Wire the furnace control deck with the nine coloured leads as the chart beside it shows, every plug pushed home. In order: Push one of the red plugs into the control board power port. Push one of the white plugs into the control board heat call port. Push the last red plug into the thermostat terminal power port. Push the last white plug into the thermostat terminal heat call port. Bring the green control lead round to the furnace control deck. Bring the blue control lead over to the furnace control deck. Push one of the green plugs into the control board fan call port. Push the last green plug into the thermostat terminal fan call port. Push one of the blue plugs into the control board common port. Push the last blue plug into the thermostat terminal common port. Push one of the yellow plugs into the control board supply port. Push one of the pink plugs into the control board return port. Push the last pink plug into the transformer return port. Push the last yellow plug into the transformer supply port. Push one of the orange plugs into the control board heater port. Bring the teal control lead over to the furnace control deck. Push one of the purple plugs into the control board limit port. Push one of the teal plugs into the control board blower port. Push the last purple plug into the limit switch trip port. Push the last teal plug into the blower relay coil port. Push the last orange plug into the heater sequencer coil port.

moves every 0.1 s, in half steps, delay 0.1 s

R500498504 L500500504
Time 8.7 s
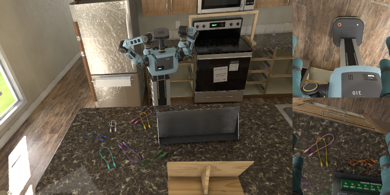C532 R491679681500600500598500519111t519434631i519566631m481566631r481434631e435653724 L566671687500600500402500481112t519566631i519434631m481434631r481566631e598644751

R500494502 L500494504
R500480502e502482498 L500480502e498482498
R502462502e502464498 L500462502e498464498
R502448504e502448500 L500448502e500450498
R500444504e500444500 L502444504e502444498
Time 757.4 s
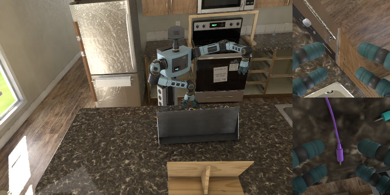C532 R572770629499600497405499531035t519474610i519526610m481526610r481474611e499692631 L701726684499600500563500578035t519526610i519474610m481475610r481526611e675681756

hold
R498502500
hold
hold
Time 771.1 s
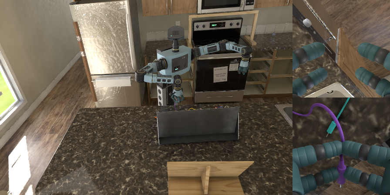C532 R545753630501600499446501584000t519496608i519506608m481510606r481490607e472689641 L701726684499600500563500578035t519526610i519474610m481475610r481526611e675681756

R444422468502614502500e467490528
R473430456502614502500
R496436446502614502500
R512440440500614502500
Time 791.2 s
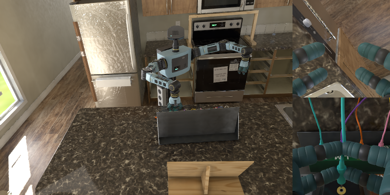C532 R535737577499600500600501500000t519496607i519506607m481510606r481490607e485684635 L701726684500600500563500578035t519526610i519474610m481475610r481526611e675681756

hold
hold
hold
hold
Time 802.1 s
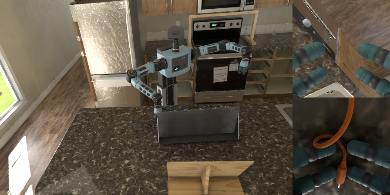C532 R504783612503600498475499403009t519488608i519513608m481514607r481487607e451699660 L701726684499600500563501578035t519526610i519474610m481475610r481526611e675681755

Rt500504501i500496501m500502502r500498502
Rt500504501i500496501
Rt500505501i500495501
Rt500504501
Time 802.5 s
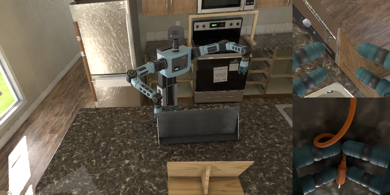C532 R504783612503600498475499403000t519493609i519508608m481513607r481488607e451699660 L701726684499600500563501578035t519526610i519474610m481475610r481526611e675681755

Rt500505501i500495501
Rt500505500i500495500
Ri500497500
Rt500505495i500491493m500492496r500508496
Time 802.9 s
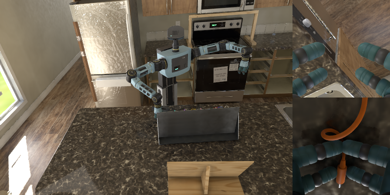C532 R504783612503600498475499403000t519496610i519508610m481514608r481487608e450699660 L701726684499600500563501578035t519526610i519474610m481475610r481526611e675681755

Rt500510490i500483485m500484488r500516488
Rt500514486i500479478m500480482r500520482
Ri500479480m500482484r500518484
Rt500513488m500483485r500517485
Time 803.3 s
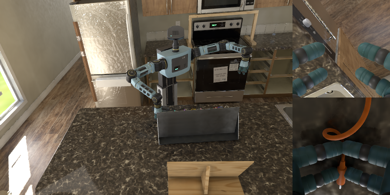C532 R504783612503600498475499403000t519496608i519507608m481511606r481490606e450699660 L701726684499600500563500578035t519526610i519474610m481475610r481526611e675681755

Ri500480481
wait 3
R498500498
R499488494
R504466481502504500500
R509438469500508500500m500484486r500516486
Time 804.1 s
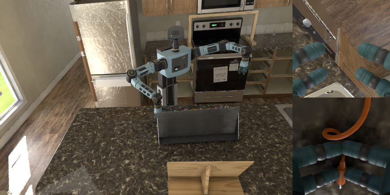C532 R504783611503600499475499403000t519496608i519507608m481510606r481490606e451699660 L701726684499600500563500578035t519526610i519474610m481475610r481526611e675681755

R503410455500522498500t500511490i500482484m500486489r500514489
R494390442500538498500t500512490
R475380434500558498500t500512489i500482483m500486488
R459376432500576498500i500481483r500514488
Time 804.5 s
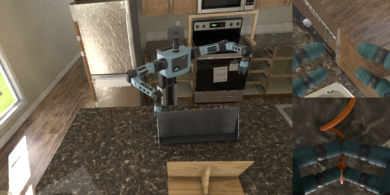C532 R505771605504600498465500406000t519496608i519507608m481509606r481492606e451698659 L701726684500600500563500578035t519526610i519474610m481475610r481526611e675681756

R453386436500590498500t500513488i500481482m500485487r500515487
R456402444500600498500t500514488i500480481m500489491r500511491
R469426457500606500500i500480480
R483448470500612502500i500479480m500488491r500512491
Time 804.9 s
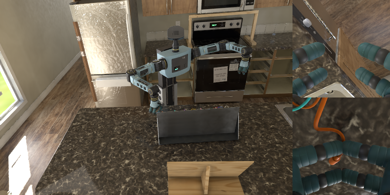C532 R498753594504600497427501431000t519496608i519507609m481505603r481495603e452696658 L701726684500600500563500578035t519526610i519474610m481475610r481526611e675681756

R494464479500614502500t500514487r500512490
R501474486500616502500m500488490
R503480492502618502500i500479479e516488482
R506482495502618502500e514486482
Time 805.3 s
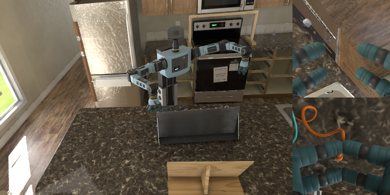C532 R496746589501600496401501487000t519496609i519507609m481505604r481496604e454695656 L701726684500600500563500578035t519526610i519474610m481475610r481526611e675681756

R504482498502618502500e514486484 Le498494498
R506482501500616500500e513490487
R508482503500616500500
R511482507500616500500
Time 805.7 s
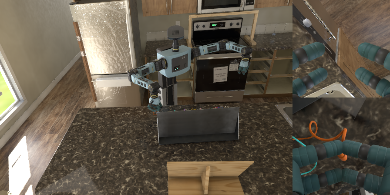C532 R497743588498600497413500549000t519496609i519507609m481505604r481496604e456693654 L701726684500600500563500578035t519526610i519474610m481475610r481526611e675680756

R513482509502618500500
R515482511502618500500
R517482512502618500500
R521482512500618498500
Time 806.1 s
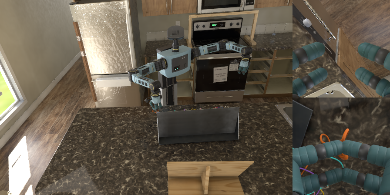C532 R499740589497600499461499592000t519496609i519506609m481505604r481496604e457692652 L701726684500600500563500578035t519526610i519474610m481475610r481526611e675680756

R523482512500618498500
R527482511500618498500
R531482511500618498500e513486489 Le500502496
R533482511500616498500
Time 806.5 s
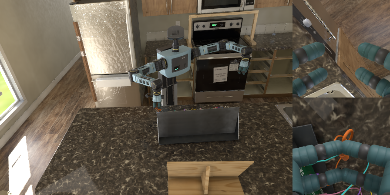C532 R503738591498600501525500597000t519496609i519506609m481505604r481496604e458692651 L701726684500600500563500578035t519526610i519474610m481475610r481526611e675680756

R535482508500618500500
R537482506500616500500
R538484498498614500500
R537488490498610498500
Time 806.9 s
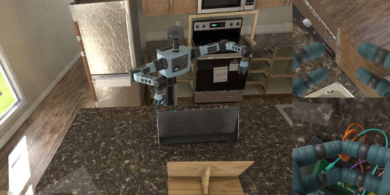C532 R509735592499600502578500562000t519496609i519506609m481505604r481496604e460690649 L701726684500600500563500578035t519526610i519474610m481475610r481526611e675680756

R533496470498594498500
R525506451498574498500
R518514436500548500500
R509520431500528500500
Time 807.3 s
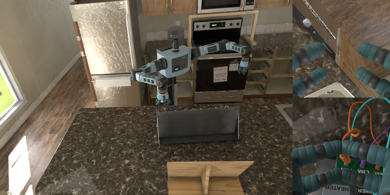C532 R514734588500600501599500513000t519496609i519506609m481505604r481496604e465688645 L701726684500600500563500578035t519526610i519474610m481475610r481526611e675680756

R504518441
R500514458
hold
hold
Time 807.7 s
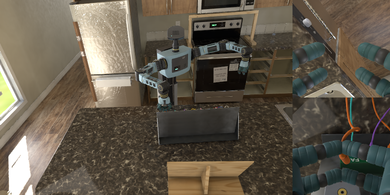C532 R515737578500600502600500500000t519496609i519506609m481505604r481496604e472687640 L701726684500600500563500578035t519526610i519474610m481475610r481526611e675680756

hold
hold
R500500502498500500500
hold
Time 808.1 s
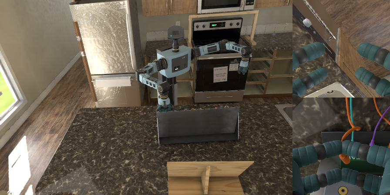C532 R515738576500600501600500500000t519496609i519506609m481505604r481496604e473687640 L701726684500600500563500578035t519526610i519474610m481475610r481526611e675680756

hold
R498498502
R498496504
R498492516e494490505
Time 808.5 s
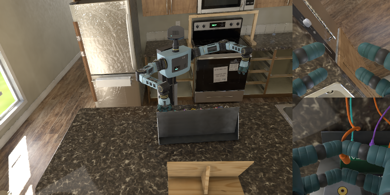C532 R515738576500600501600500500000t519496609i519506609m481505604r481496604e473687640 L701726684500600500563500578035t519526610i519474610m481475610r481526611e675680756

R498486534500498500500e479494514
R494484563500486500500e458502526
R487486590500472500500e440514540
R479496611500448500500e427524554
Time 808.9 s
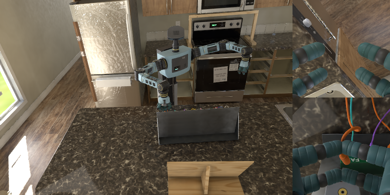C532 R515736580500600500600500502000t519496609i519506609m481505604r481496604e470687642 L701726684499600500563500578035t519526610i519474610m481475610r481526611e675680756

R470512622502426500500
R469528626502406500500
R474542623504396502500
R492556621508396503500
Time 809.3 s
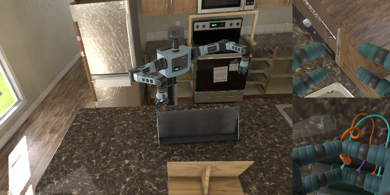C532 R511737598500600499593501536000t519496609i519506609m481505604r481496604e457692652 L701726684499600500563500578035t519526610i519474610m481475610r481526611e675680756

R514566617513400505500
R536576613517406506500
R551584603517410508500
R554590579511408507500
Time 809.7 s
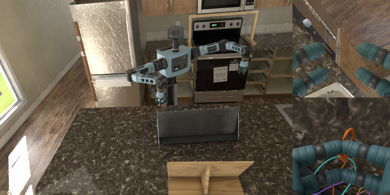C532 R512747617497600503560500580000t519496609i519506609m481505604r481496604e451696659 L701726684499600500563500578035t519526610i519474610m481475610r481526611e675680756

R551592549504406504500
R540590516500410496500
R529584491495418490500
R518576482495436488500
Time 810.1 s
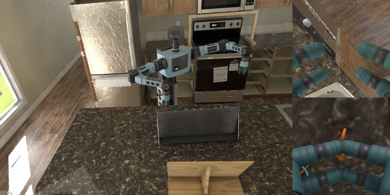C532 R520762626491600504514497599000t519496609i519506609m481505604r481496604e455696654 L701726684499600500563500578035t519526610i519474610m481475610r481526611e675680756

R510568483495454490500
R505560489e513500487 Le500502496
R501550494
R500538498
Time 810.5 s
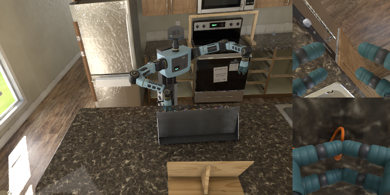C532 R523774623495600500484499599000t519496609i519506609m481505604r481496604e458697652 L701726684500600500563500578035t519526610i519474610m481475610r481526611e675680756

R498526500498498498500
R498516502
hold
hold
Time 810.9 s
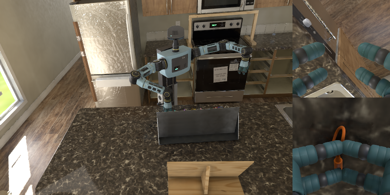C532 R523779623496600499482500598000t519496609i519506609m481505604r481496604e459697650 L701726684500600500563500578035t519526610i519474610m481475610r481526611e675680756

hold
hold
hold
hold
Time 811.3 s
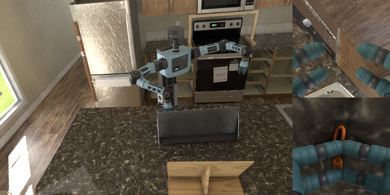C532 R523779623497600499482500598000t519496609i519506609m481505604r481496604e459697651 L701726684499600500563500578035t519526610i519474610m481475610r481526611e675680756

Rt500507492i500487487m500494495r500505495
Rt500491500i500504498m500508503r500491503
Rt500481501i500518501m500519506r500480506
Rt500481502i500521502m500520506r500480506
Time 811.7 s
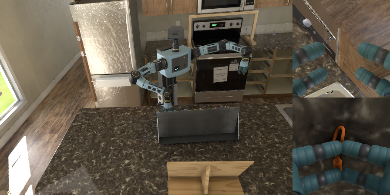C532 R523779623497600499482500598000t519492608i519507607m481508605r481492605e459697651 L701726684499600500563500578035t519526610i519474610m481475610r481526611e675680756

Rt500484502i500517503
Rt500493501i500508501
hold
hold
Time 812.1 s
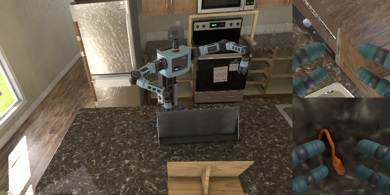C532 R523779623497600499482500598035t519474610i519526610m481525610r481475610e459697651 L701726684499600500563500578035t519526610i519474610m481475610r481526611e675680756

hold
hold
R500496500
R498492500
R496476500
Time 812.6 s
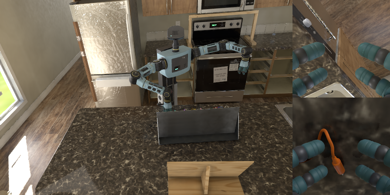C532 R523779623497600499482500598035t519474610i519526610m481526610r481474610e459697651 L701726684499600500563500578035t519526610i519474610m481475610r481526611e675680756

R490458501
R480436500
R472424497
R470428497
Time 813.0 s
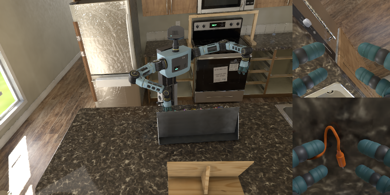C532 R522774622497600499482501598035t519474611i519526610m481526610r481474610e456697653 L701726684499600500563500578035t519526610i519474610m481475610r481526611e675680756

R472442497
R480464498
hold
hold
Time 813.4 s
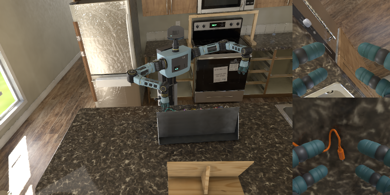C532 R518764622497600499482501598035t519474611i519526610m481526610r481474610e452697658 L701726684499600500563500578035t519526610i519474610m481475610r481526611e675680756

hold
hold
hold
hold
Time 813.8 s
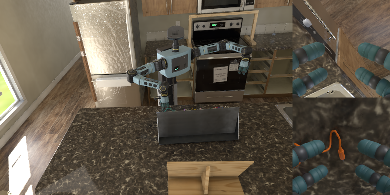C532 R517763622497600499482500598035t519474611i519526610m481526610r481474610e452697658 L701726684499600500563500578035t519526610i519474610m481475610r481526611e675680756

hold
hold
hold
hold
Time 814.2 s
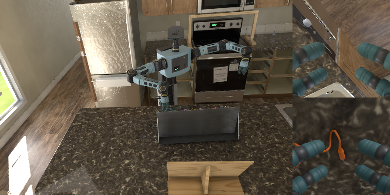C532 R517763622497600499482500598035t519474611i519526610m481526610r481474610e452697658 L701726684500600500563500578035t519526610i519474610m481475610r481526611e675680756

hold
hold
hold
hold
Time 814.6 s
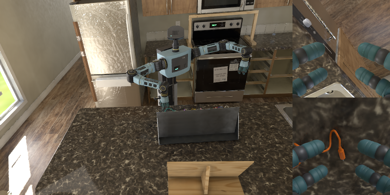C532 R517763622497600499482500598035t519474611i519526610m481526610r481474610e452697658 L701726684500600500563500578035t519526610i519474610m481475610r481526611e675680756

hold
hold
hold
hold
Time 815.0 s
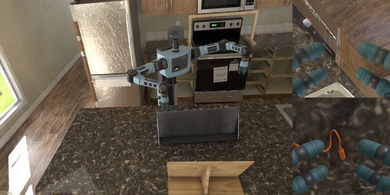C532 R517763622497600499482500598035t519474611i519526610m481526610r481474610e452697658 L701726684500600500563500578035t519526610i519474610m481475610r481526611e675680756

hold
hold
hold
hold
